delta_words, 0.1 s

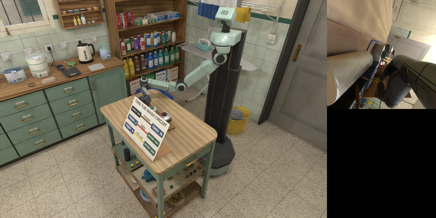R -201 996 1443, -52 36 -77, 82 -2 -57, 0, tips 24 42 129, 25 66 131, 8 54 76, -13 52 67. Base. Camera 1077, -1 58 81, 100 1 0

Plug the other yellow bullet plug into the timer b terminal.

R right 2 down 4 away 1 tipleft 1 open 1t502509495i501492495m500500500r500500500 B500500500
